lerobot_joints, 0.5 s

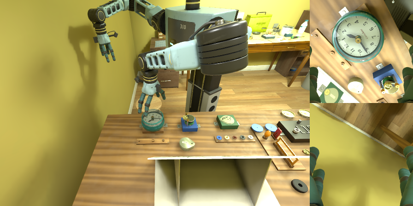R joints -20 111 22 116 108 -82 -58, 403 -349 1118, 0 0 -100, 0 100 0, 112, tips 19 -66 131, 19 66 131, -19 66 131, -19 -66 131. L joints 106 37 -117 129 -91 68 -67, 336 97 1001, 1 0 -100, -92 -40 0, 112, tips 19 72 128, 19 -74 127, -19 -73 127, -19 71 128. Torso joints 791. Base. Camera 560 572 1444, -34 -69 -64, -87 49 -6
{"right_j1.pos": -19.7, "right_j2.pos": 111.3, "right_j3.pos": 21.5, "right_j4.pos": 116.1, "right_j5.pos": 108.4, "right_j6.pos": -81.7, "right_j7.pos": -57.7, "right_grip.pos": 100, "right_thumb_x.pos": 18.6, "right_thumb_y.pos": -65.8, "right_thumb_z.pos": 131.2, "right_index_x.pos": 18.6, "right_index_y.pos": 65.7, "right_index_z.pos": 131.2, "right_middle_x.pos": -18.6, "right_middle_y.pos": 65.7, "right_middle_z.pos": 131.2, "right_ring_x.pos": -18.6, "right_ring_y.pos": -65.7, "right_ring_z.pos": 131.2, "left_j1.pos": 106.4, "left_j2.pos": 36.9, "left_j3.pos": -117.1, "left_j4.pos": 128.9, "left_j5.pos": -90.7, "left_j6.pos": 68.5, "left_j7.pos": -67.3, "left_grip.pos": 100, "left_thumb_x.pos": 18.7, "left_thumb_y.pos": 71.9, "left_thumb_z.pos": 127.9, "left_index_x.pos": 18.6, "left_index_y.pos": -73.7, "left_index_z.pos": 126.7, "left_middle_x.pos": -18.6, "left_middle_y.pos": -73.5, "left_middle_z.pos": 127.0, "left_ring_x.pos": -18.6, "left_ring_y.pos": 71.3, "left_ring_z.pos": 128.1, "t1.pos": 791.4, "forward.pos": 0.0, "left.pos": 0.0, "turn_left.pos": 0.0}

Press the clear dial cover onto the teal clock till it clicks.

{"right_j1.pos": -19.7, "right_j2.pos": 111.3, "right_j3.pos": 21.5, "right_j4.pos": 116.2, "right_j5.pos": 108.4, "right_j6.pos": -81.7, "right_j7.pos": -57.6, "right_grip.pos": 100, "right_thumb_x.pos": 18.6, "right_thumb_y.pos": -65.8, "right_thumb_z.pos": 131.2, "right_index_x.pos": 18.6, "right_index_y.pos": 65.7, "right_index_z.pos": 131.2, "right_middle_x.pos": -18.6, "right_middle_y.pos": 65.7, "right_middle_z.pos": 131.2, "right_ring_x.pos": -18.6, "right_ring_y.pos": -65.7, "right_ring_z.pos": 131.2, "left_j1.pos": 107.1, "left_j2.pos": 37.1, "left_j3.pos": -116.3, "left_j4.pos": 128.9, "left_j5.pos": -89.2, "left_j6.pos": 69.4, "left_j7.pos": -67.8, "left_grip.pos": 100, "left_thumb_x.pos": 18.6, "left_thumb_y.pos": 71.7, "left_thumb_z.pos": 128.0, "left_index_x.pos": 18.6, "left_index_y.pos": -73.5, "left_index_z.pos": 126.8, "left_middle_x.pos": -18.6, "left_middle_y.pos": -73.2, "left_middle_z.pos": 127.2, "left_ring_x.pos": -18.6, "left_ring_y.pos": 71.8, "left_ring_z.pos": 127.7, "t1.pos": 791.5, "forward.pos": -0.2, "left.pos": 0.0, "turn_left.pos": 0.0}
